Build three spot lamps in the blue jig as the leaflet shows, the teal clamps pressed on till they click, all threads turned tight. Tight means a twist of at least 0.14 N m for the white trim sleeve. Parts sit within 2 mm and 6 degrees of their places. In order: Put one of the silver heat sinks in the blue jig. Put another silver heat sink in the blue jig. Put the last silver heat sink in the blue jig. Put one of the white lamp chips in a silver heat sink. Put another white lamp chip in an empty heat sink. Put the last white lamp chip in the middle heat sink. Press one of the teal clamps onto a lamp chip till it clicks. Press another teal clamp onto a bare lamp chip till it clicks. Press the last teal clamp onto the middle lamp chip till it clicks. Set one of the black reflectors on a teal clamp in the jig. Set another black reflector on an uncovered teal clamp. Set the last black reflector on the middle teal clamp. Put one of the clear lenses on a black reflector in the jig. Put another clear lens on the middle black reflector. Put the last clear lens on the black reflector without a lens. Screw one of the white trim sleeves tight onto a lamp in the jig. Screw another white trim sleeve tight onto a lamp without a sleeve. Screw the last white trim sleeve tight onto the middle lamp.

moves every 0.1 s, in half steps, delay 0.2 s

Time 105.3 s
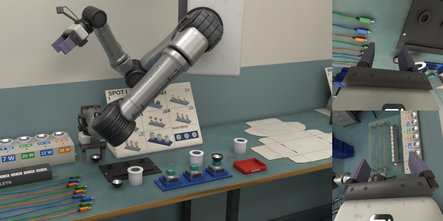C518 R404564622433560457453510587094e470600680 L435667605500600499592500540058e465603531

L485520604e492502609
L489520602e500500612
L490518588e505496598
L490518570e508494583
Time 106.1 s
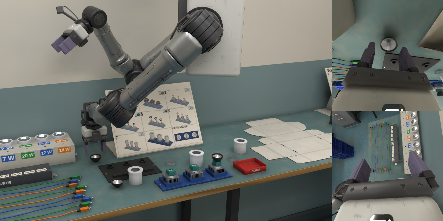C518 R404564622433560457453510587094e470600680 L431676641500600499592500540058e464603571

hold
hold
hold
hold
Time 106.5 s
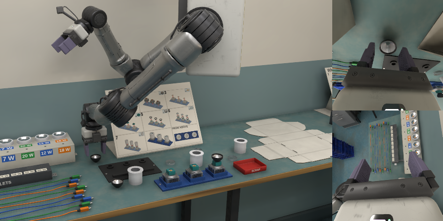C518 R404564622433560457452510587094e470600680 L430676641500600499592500540058e464603571

L502500499
hold
L502500499
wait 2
L502514499
L502526499
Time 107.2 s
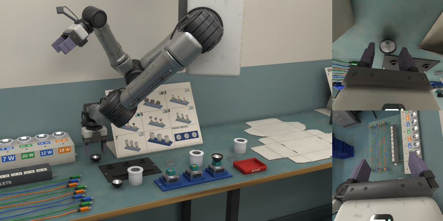C518 R404564622433560457452510587094e470600680 L431676641500600499592500540058e464603571

L503532501500498500500
L501526502
L500516500
hold
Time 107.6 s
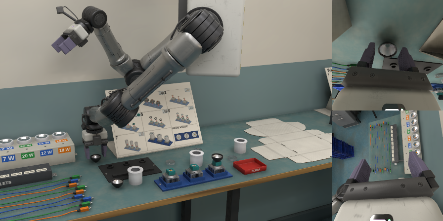C518 R404564622433560457452510587094e470600680 L431680641500600499592500540058e465604573

hold
L500500500500500500483
hold
hold
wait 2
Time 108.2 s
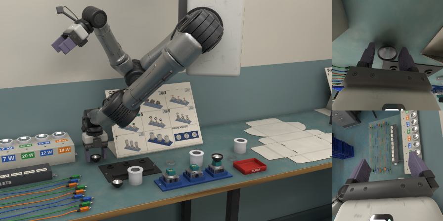C518 R404564622433560457452510587094e470600680 L431682641500600499591500540058e466605574

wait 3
L500500500500500500495
hold
hold
L502478499
L504452498
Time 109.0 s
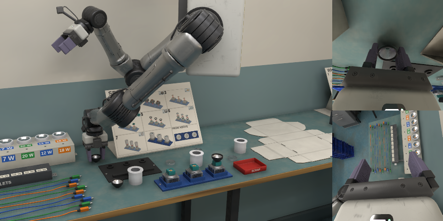C518 R404564622433560457452510587094e470600680 L431682641500600499592500540044e466605574

L513428491
L529420478
L557436462
L579458451e503512418
